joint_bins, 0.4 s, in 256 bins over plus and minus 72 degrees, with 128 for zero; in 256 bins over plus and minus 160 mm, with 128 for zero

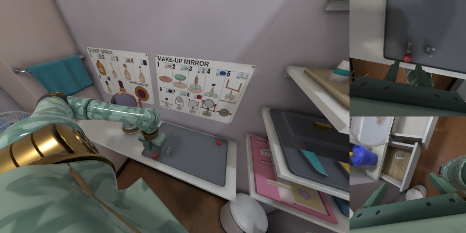R joints 109 22 -147 134 103 -88 86, 262 -271 953, -4 -54 -84, -75 57 -33, 110. L joints 12 81 -32 137 96 -97 100, 277 342 965, 1 0 -100, 33 -94 1, 42. Torso joints 410. Base. Head 42 41. Camera 106 57 1456, 56 51 -65, 67 -74 0

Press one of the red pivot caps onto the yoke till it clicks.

128 128 128 128 128 128 128 255 125 124 126 124 121 131 126 96 128 128 128 128 128 128
